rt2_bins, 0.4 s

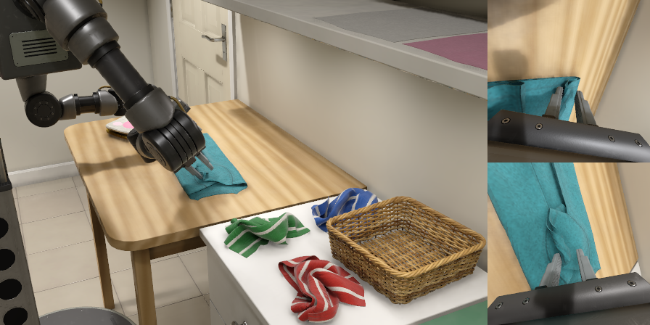R 429 -166 38, 64 7 -77, 76 -24 61, 30. L 550 133 32, 69 -15 -71, 69 -16 71, 24. Camera -199 -1454 691, 46 79 -40, 86 -52 -2

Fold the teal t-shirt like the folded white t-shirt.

0 102 134 136 125 137 130 185 101 134 133 131 137 126 199
